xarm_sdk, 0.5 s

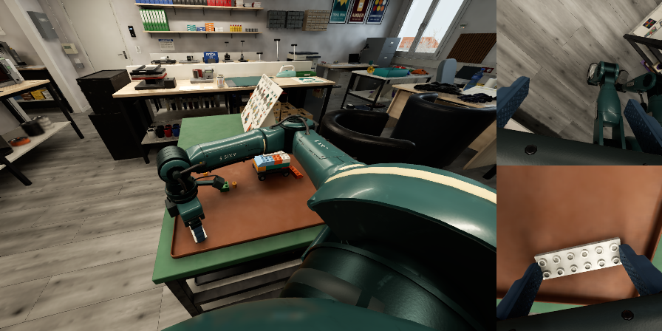R 395 -143 883, 0 -1 -100, -98 20 0, 89. L 271 331 1023, 1 0 -100, 1 -100 0, 110. Base. Head -44 37. Camera 92 -60 1297, 57 -55 -60, -69 -72 0
right.set_servo_cartesian([394.6, -142.6, 883.3, 179.9, -0.5, -101.6])
right.set_gripper_position(684)
left.set_servo_cartesian([271.5, 331.4, 1023.3, 179.8, -0.5, 0.5])
left.set_gripper_position(850)
base.move(0.0, 0.0, 0.0)
head.move(-43.9, 37.2)

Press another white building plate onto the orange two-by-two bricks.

right.set_servo_cartesian([394.2, -169.9, 917.7, 179.9, -0.5, -109.9])
right.set_gripper_position(608)
